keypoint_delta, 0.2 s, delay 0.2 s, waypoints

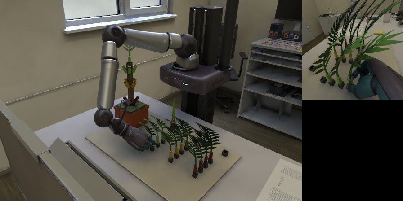R -3 616 823, 48 73 49, 71 1 -71, 0, tips 15 37 124, 16 59 125, 6 44 67, -9 40 59, -21 39 53. Base. Camera 673, 0 45 89, 100 1 0

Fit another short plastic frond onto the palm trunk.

R492476493509490507509490507t501512496i502488496m500500496r499502498l500502498 B500500500
